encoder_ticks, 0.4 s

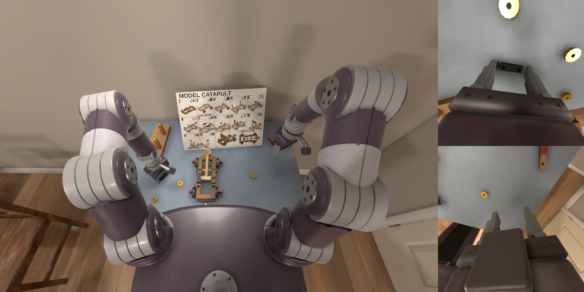R joints 12 14 31 104 1 31 -44, 395 -260 172, 0 1 -100, 52 -85 -1, 53. L joints 16 30 48 98 -4 5 43, 348 272 18, -1 1 -100, -82 58 1, 61. Torso joints 746. Base. Head 0 57. Camera 12 0 808, 54 0 -84, 0 -100 0
2187,2204,2405,3236,2055,2398,1545,53,2228,2384,2590,3162,2003,2106,2535,61,746,0,0,2048,2048,2701

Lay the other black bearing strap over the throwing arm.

2187,2204,2405,3236,2054,2398,1545,53,2229,2392,2595,3154,1996,2099,2542,61,746,0,0,2048,2048,2701
